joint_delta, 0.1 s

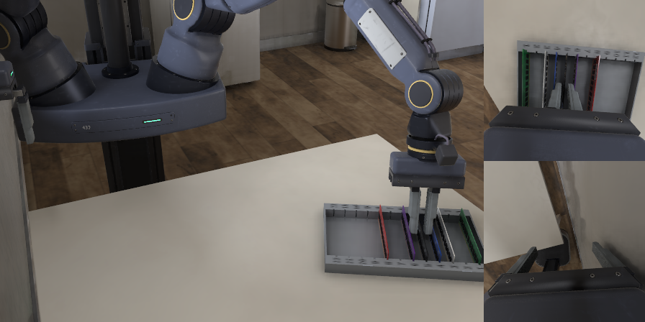R joints 121 -43 105 108 26 57 -23, 420 -201 193, 0 0 -100, 0 -100 0, 110. L joints 30 55 -1 59 -6 46 -47, 601 476 37, 25 -8 -97, -31 -95 0, 12. Torso joints 536. Camera 1272 51 598, -85 16 -50, 20 98 -2

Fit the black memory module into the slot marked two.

L500500500500500500500488
